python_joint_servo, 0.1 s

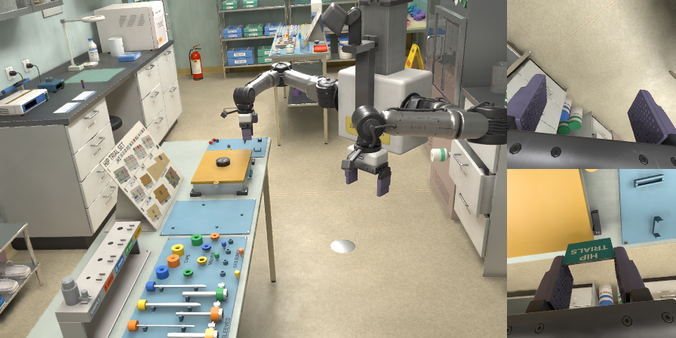R joints 83 105 -84 130 92 -86 70, 284 -487 124, 3 4 -100, -70 -71 -4, 49. L joints 116 57 -104 95 105 -97 37, 525 358 264, 0 0 -100, 0 -100 0, 94. Torso joints 292. Base. Camera 1450 1110 864, -54 -73 -42, -78 62 -8
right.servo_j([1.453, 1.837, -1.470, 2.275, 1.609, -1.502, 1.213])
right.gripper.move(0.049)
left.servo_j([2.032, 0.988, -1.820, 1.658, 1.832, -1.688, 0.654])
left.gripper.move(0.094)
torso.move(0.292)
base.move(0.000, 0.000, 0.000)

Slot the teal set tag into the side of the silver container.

right.servo_j([1.434, 1.692, -1.445, 2.315, 1.597, -1.496, 1.397])
right.gripper.move(0.038)
